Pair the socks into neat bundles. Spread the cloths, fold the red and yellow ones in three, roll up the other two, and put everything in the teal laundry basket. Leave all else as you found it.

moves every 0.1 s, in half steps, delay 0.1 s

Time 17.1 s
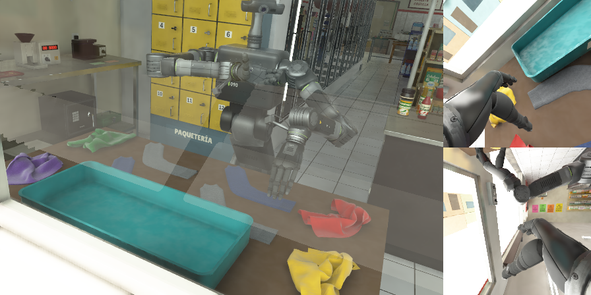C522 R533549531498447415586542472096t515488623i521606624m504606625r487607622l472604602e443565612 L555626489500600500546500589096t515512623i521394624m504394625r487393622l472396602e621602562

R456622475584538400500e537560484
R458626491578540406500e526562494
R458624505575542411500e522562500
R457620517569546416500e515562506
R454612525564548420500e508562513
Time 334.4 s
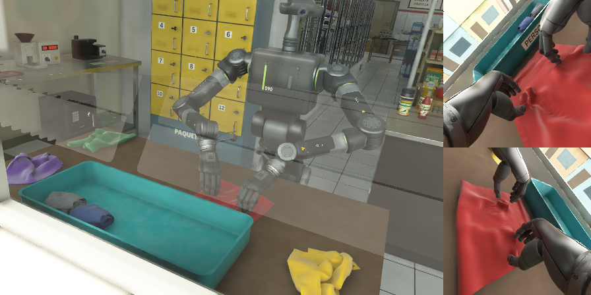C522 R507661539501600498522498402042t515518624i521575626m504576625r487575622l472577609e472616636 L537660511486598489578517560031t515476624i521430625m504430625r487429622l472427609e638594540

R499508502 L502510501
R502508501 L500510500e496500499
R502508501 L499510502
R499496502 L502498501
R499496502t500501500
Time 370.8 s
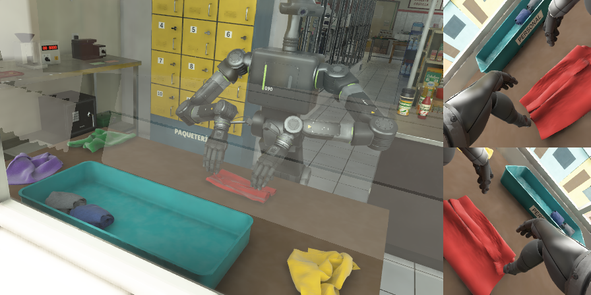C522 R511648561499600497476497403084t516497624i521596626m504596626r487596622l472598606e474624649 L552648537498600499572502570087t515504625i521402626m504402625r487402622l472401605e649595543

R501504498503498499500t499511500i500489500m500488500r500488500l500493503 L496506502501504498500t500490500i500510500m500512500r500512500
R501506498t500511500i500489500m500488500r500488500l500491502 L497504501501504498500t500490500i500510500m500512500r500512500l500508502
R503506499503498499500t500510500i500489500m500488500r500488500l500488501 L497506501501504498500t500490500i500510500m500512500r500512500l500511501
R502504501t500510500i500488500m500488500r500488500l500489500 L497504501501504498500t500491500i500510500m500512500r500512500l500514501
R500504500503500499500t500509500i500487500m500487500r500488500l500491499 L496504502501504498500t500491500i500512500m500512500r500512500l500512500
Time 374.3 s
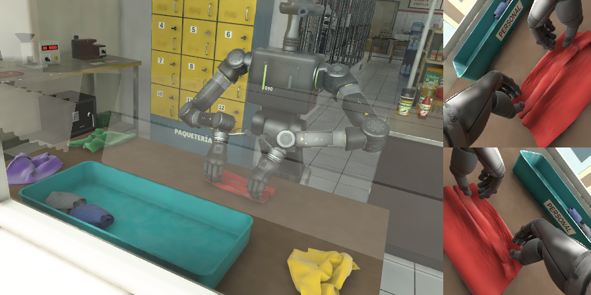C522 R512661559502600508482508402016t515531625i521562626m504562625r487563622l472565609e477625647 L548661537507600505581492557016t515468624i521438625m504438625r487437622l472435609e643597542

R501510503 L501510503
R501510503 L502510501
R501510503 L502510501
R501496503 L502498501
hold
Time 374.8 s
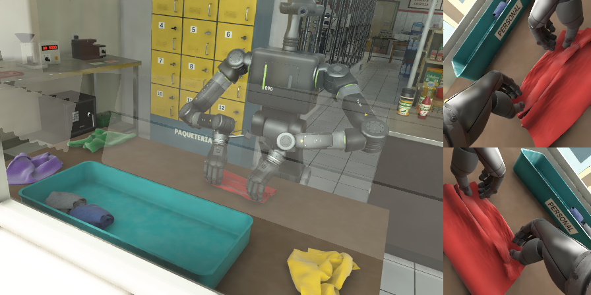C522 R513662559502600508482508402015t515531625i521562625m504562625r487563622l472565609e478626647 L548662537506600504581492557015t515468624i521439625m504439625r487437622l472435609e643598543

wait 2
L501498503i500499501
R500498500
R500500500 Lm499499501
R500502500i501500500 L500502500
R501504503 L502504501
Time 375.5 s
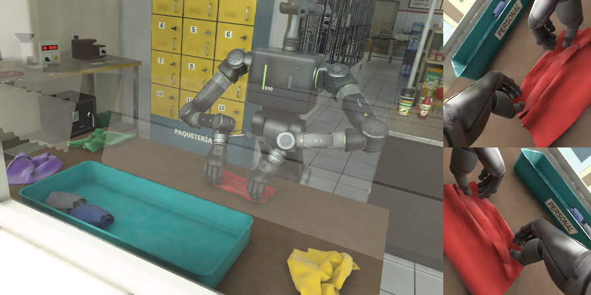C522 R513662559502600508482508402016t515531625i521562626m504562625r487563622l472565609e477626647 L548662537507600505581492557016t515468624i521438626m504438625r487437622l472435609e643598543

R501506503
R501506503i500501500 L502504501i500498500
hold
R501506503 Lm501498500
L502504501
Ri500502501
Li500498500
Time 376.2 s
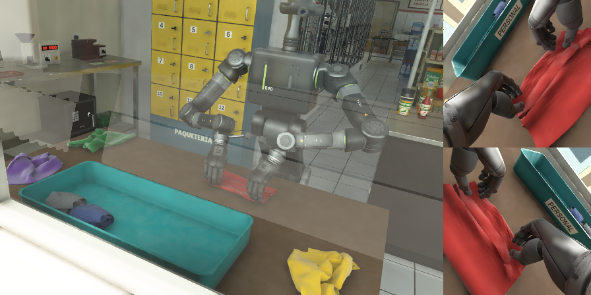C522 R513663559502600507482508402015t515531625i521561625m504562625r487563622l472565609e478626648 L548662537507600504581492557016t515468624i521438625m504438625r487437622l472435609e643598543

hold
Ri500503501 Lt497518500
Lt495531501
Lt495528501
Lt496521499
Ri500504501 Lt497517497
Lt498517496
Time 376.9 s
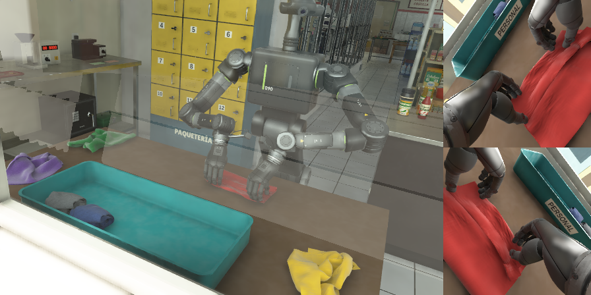C522 R513663559502600507482508402015t515531625i521561625m504562625r487563622l472565609e478626648 L548662537507600504581492557047t510500625i521438625m504438625r487437622l472435609e643598543

Ri501504501 Lt498513496
hold
hold
hold
Rt498485499
Rt496471499
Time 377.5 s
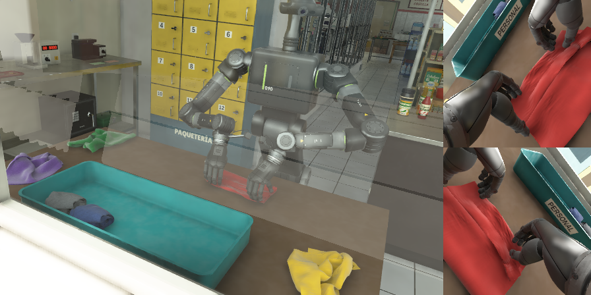C522 R513663559502600507482508402016t515531625i521561625m504562625r487563622l472565609e478626648 L548662537507600504581492557065t507517620i521438625m504438625r487437622l472435609e643598543

Rt495471500
Rt496478499
Rt497484498
Rt498486497
Rt498488497
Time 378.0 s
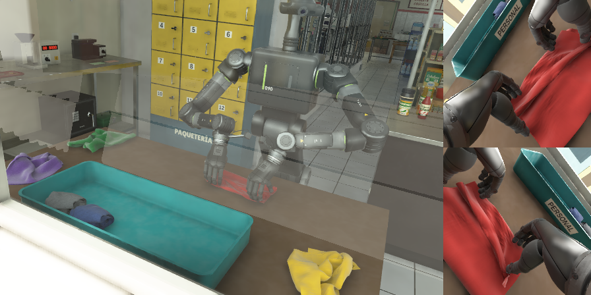C522 R513663559502600507482508402050t509497624i521561625m504562625r487563622l472565609e478626648 L548662537507600504581492557065t507518620i521438625m504438625r487437622l472435609e643598543

Rt499490497
hold
hold
hold
hold
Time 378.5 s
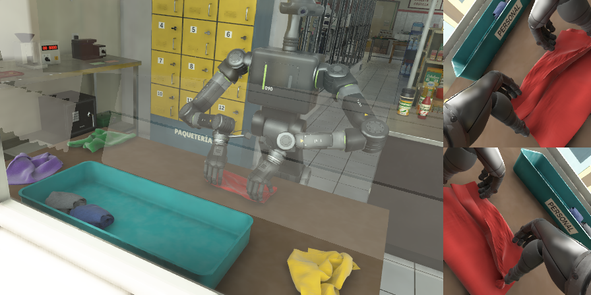C522 R513663559502600507482508402065t508482620i521561625m504562625r487563622l472565609e478626648 L548662537507600504581492557065t507518620i521438625m504438625r487437622l472435609e643598543

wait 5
L502502501
L502494501
L502484501
L500476500
L498476499
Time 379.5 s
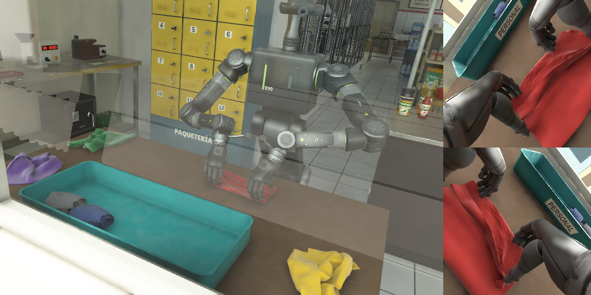C522 R513663559502600507482508402065t508482620i521561625m504562625r487563622l472565609e478626648 L548660537507600505581492558066t507518620i521437625m504437625r487437622l472435609e643598543

L499484502
hold
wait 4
L498500499
hold
hold
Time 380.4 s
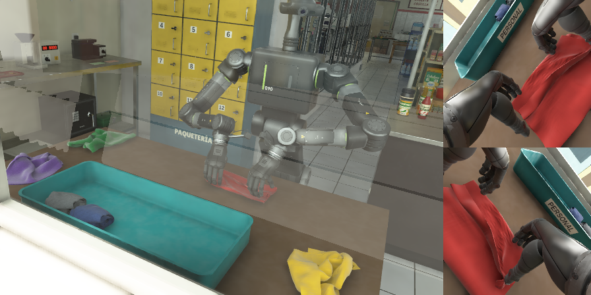C522 R513663559502600507482508402065t508482620i521561625m504562625r487563622l472565609e478626648 L548658537507600505581492558066t507518620i521437625m504436625r487437622l472435609e643597542

L500498500
hold
Lt508487504i500502500m500502500r500501500l500501500
L499498502500496500500t508481504
L498498503499494502500t506480503
L497500505499490502500t502485501
L498500506499488502500t501487500
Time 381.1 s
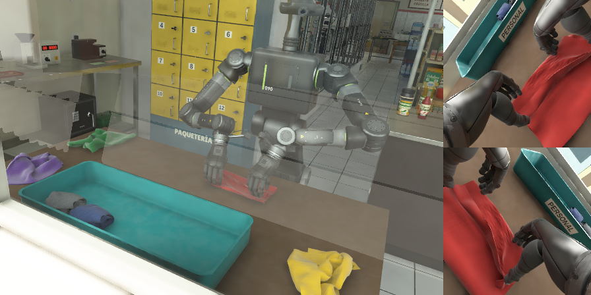C522 R513663559502600507482508402065t508482620i521561625m504562625r487563622l472565609e478626648 L548658537506600505580492559047t514500624i521438625m504438625r487438622l472436609e643597542

L497500508498486503500t500486500
L496498507498486503500t500485500
L496498507496488502500t500484500
L496498507496488502500t500485500
L497500505499488502500t500495499i500502499m500501499
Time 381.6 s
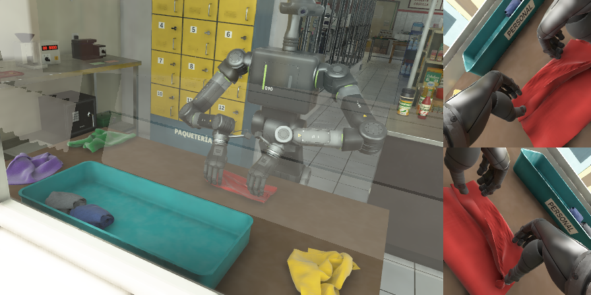C522 R513663559502600507482508402065t508482620i521561625m504562625r487563622l472565609e478626648 L547658538503600503572496569022t515476625i521439625m504438625r487438622l472436609e641600544

L497500505499488502500t501487496i500508498m500504498
L498500503499492502500t500499500i500499500m499500500
L498500503499496502500t500491499i500502500m500501500
L499498502500498500500t501486496i500505498m500503499
Lt499502501i500497501m500498501
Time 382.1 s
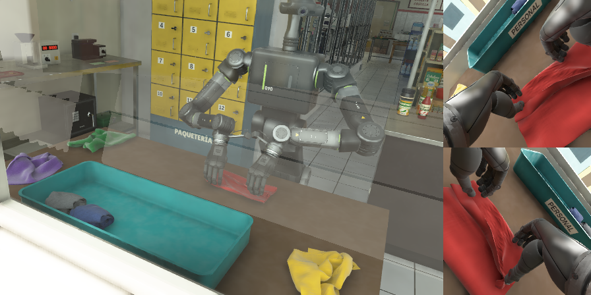C522 R513663559502600507482508402065t508482620i521561625m504562625r487563622l472565609e478626648 L546658539502600502567497574008t516464623i521442624m504440625r487438622l472436609e640602544

Lt499507502
Li500494502m500497501
Lt500504501
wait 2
L500502500
L500506500
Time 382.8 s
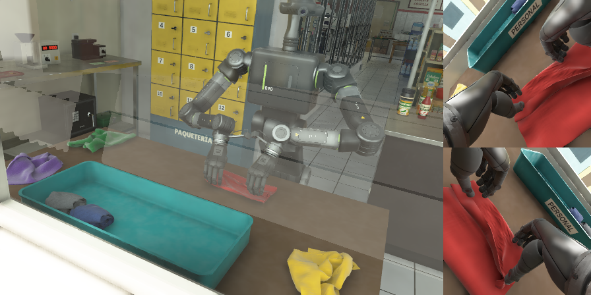C522 R513663559502600507482508402065t508482620i521561625m504562625r487563622l472565609e478626648 L546658539502600502567497574015t515468624i521438625m504439625r487438622l472436609e640602544

L500510500
L500512500499500502500
L500512500
L498510499
L498510499
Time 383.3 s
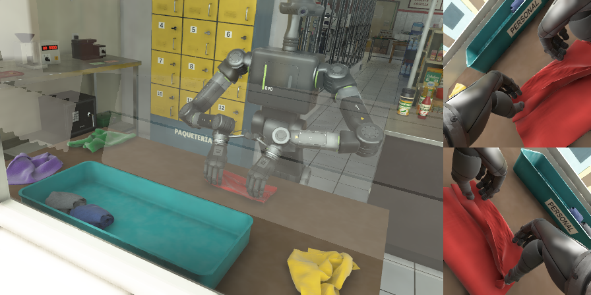C522 R513663559502600507482508402065t508482620i521561625m504562625r487563622l472565609e478626648 L546661539501600502567498574015t515468624i521438625m504439625r487438622l472436609e640603545

L498510499498498499500
L500510500
L500510500499500502500e498500499
R500498500500500500500 L500498500500500500500
L502498501
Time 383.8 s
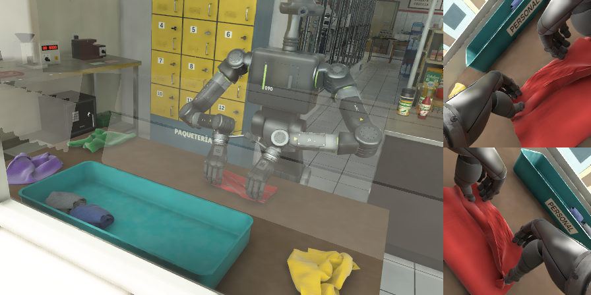C522 R513663560502600507482508402065t508482620i521562625m504562625r487563622l472565609e478626648 L545663538501600501566499575014t515469624i521440625m504439625r487438622l472436609e639604545

Lm500499501
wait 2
Li500499500
hold
L502502501
L501504503m500499500
L501506503
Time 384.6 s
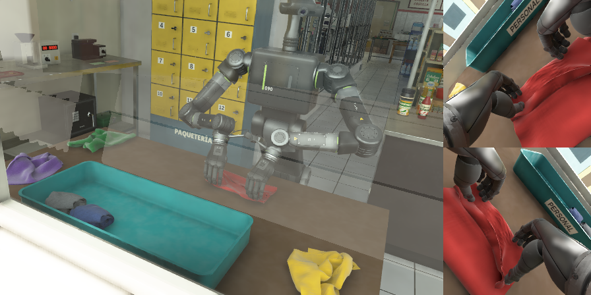C522 R513662559502600507482508402066t508482620i522563626m504562625r487563622l472565609e478626648 L545662539501600501566499575015t515468624i521439625m504439625r487438622l472436609e639604545

hold
L502506501i500499501m499498501
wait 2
Lt498517500m500498501
Lt496532500
Lt495530501
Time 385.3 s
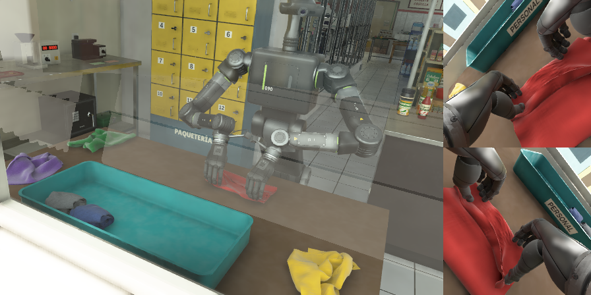C522 R513662559502600507482508402066t508482620i522563626m504562625r487563622l472565609e478626648 L545663539501600501566499575022t514476625i521439625m504439625r487438622l472436609e639604545

Lt496523499
Lt497518497
Lt497518494
Lt498514495
hold
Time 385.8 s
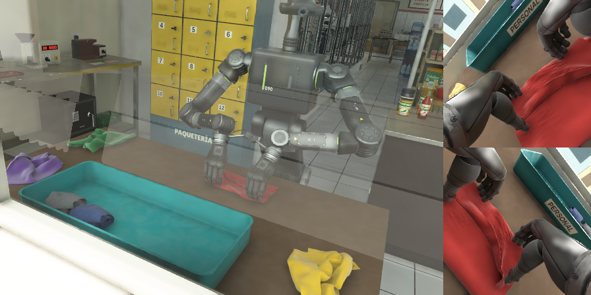C522 R513662559502600507482508402066t508482620i522563626m504562625r487563622l472565609e478626648 L545663539501600501566499575060t508514621i521439625m504439625r487438622l472436609e639604545

hold
hold
L502490501t508483505i500483500m500484500r500484500l500484500
L502474501t508477505
L500462500500502500500t506479504
L504460501t502486501
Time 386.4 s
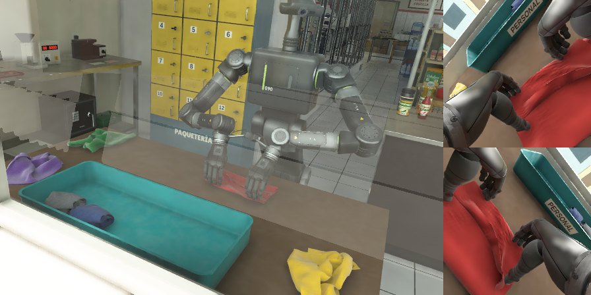C522 R513662559502600507482508402066t508482620i522563626m504562625r487563622l472565609e478626647 L545660539501600501566498575064t513505624i521427626m504426625r487426622l472424610e640603545

L511466498500504500500t501489500
L517472492500504500500t500489500
L528474487500504500500t500493500i500504500m500502500
L534478485500504500500t500498500i500499500m501500500
L543480483500504500500t500499500i500499500m500499500
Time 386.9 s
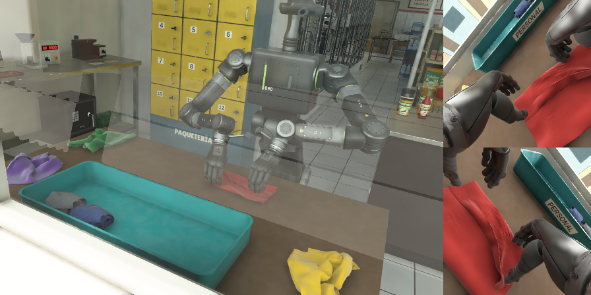C522 R513662559502600507482508402066t508482620i522563626m504562625r487563622l472565609e478626647 L549652537501600501568499573047t515485625i521423626m504423625r487422622l472420609e644599543

L551482479500504500500e554468505
L558484474500504500500e564464509
L565486472500504500500e569464515
L575488468500504500500e574464523
L581488466500504500500e579460529
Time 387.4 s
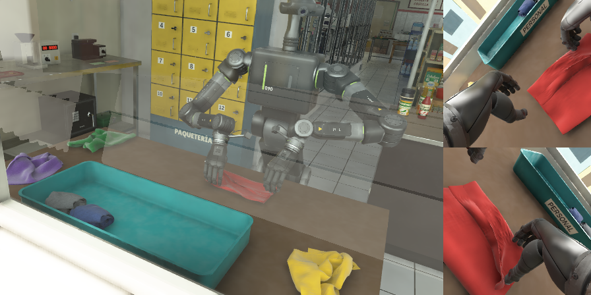C522 R513662559502600507482508402066t508482620i522563626m504562625r487563622l472565609e478626648 L563648531501600501571499570048t515485625i521423625m504422625r487422622l472420609e659591545

L589490461500504500500e579460537
L593494459500504500500e572458539
L592494461
L584496465500502500500
L564496473
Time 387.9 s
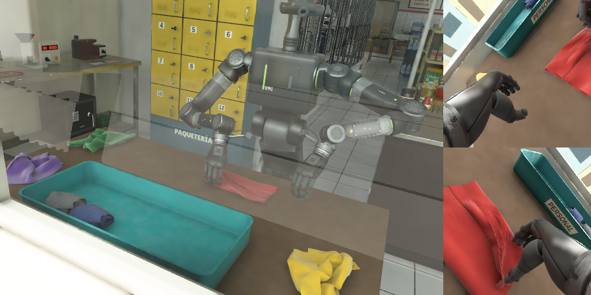C522 R513662559502600507482508402066t508482620i522563626m504562625r487563622l472565609e478626648 L586646520501600501573499568048t515485625i521423625m504422625r487422622l472420609e678580555

L545498480500502500500
L522498489
hold
hold
L499498502
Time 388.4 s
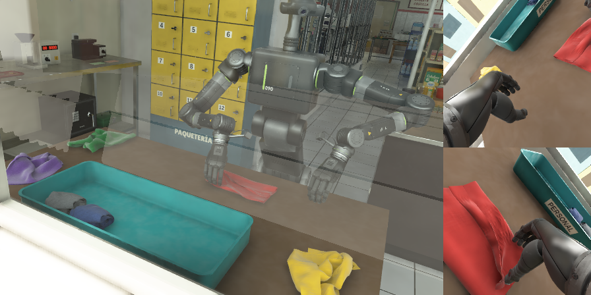C522 R513662559502600507482508402066t508482620i522563626m504562625r487563622l472565609e478626648 L596646516501600501574499567048t515485625i521423625m504422625r487422622l472420609e685576560

hold
R498500499496502499500
R496498495494504498500
R496496492489504498500
R496494488485506497500
R498492484483508496500
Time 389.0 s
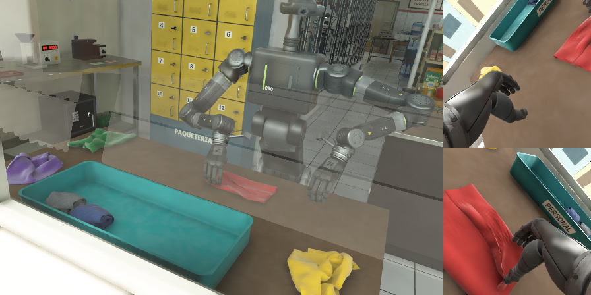C522 R512662558503600502479502402067t508482620i522565626m504562625r487563622l472565609e478627649 L597646516501600501574499567048t515485625i521423625m504422625r487422622l472420609e685576560

R501492484482508495500
R503492485482508495500
R503494485483508496500
R505492482485508494500
R507494478485508494500
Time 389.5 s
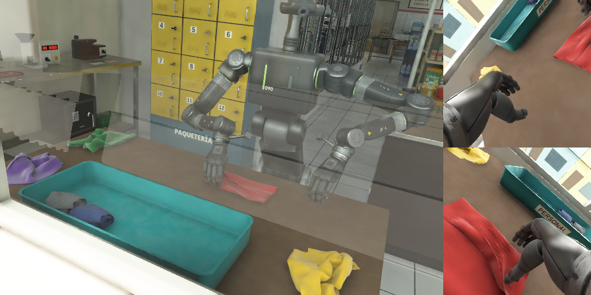C522 R513660553506599486472488405067t508482620i522565626m504562625r487563622l472565609e480629652 L597646516501600501574499567048t515485625i521423625m504422625r487422622l472420609e685576560

R511494476485508494500
R516494477485510494500
R518494481486510493500
R520496485487508494500
R522498486491508496500
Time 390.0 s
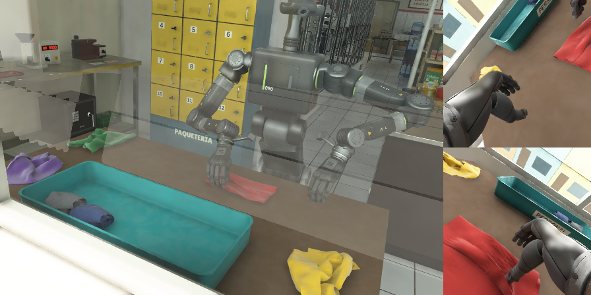C522 R517659546510596473464478410067t508482620i522565626m504562625r487563622l472565609e486633652 L597646516501600501574499567048t515485625i521423625m504422625r487422622l472420609e685576560

R523500487495506497500
R526498486498506496500
R526498486498506496500
R525500488498506496500e521506483
R521500490498506496500e518504483
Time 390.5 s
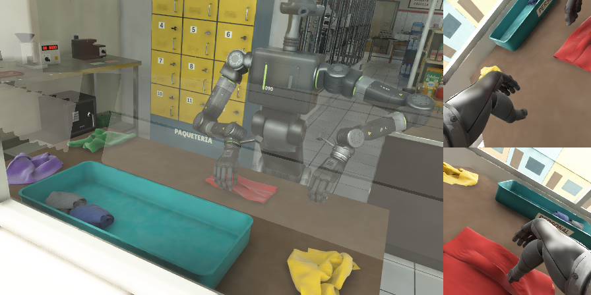C522 R524659542511594468458476413067t508482620i522565626m504562625r487563622l472565609e494636649 L597646516501600501574499567048t515485625i521423625m504422625r487422622l472420609e685576560

R516498491e516504487
R512498493
hold
R502498501
hold
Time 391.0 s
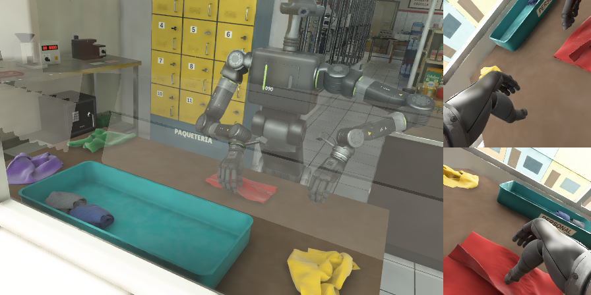C522 R528659540512594467455476414067t508482620i522565626m504562625r487563622l472565609e497637646 L597646516501600501574499567048t515485625i521423625m504422625r487422622l472420609e685576560

hold
hold
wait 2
R497490501
R497482501
R499476502
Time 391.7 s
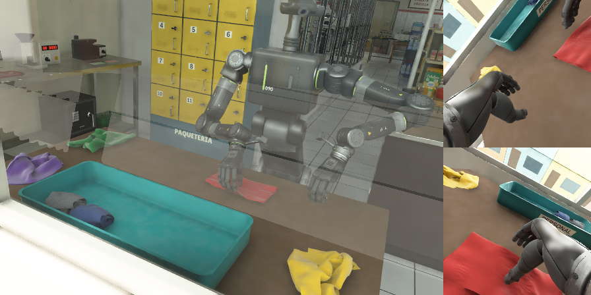C522 R528658540512594467456476414067t508482620i522565626m504562625r487563622l472565609e497637646 L597646516501600501574499567048t515485625i521423625m504422625r487422622l472420609e685576560

R499478502
R499486502
hold
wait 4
R498500499
hold
